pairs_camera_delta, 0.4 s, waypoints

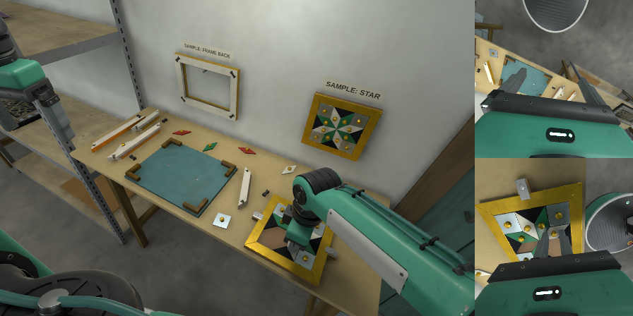R 144 211 589, -4 73 68, -49 58 -65, 22. L -363 -54 428, -4 73 68, -98 -16 12, 110. Camera 1325, 4 -73 -68

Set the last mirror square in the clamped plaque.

R: position x=-44 y=-37 z=-8 rotation rx=-0.1 ry=+2.3 rz=+2.3 | L: position x=+0 y=+0 z=+0 rotation rx=+0.1 ry=+0.1 rz=-0.1
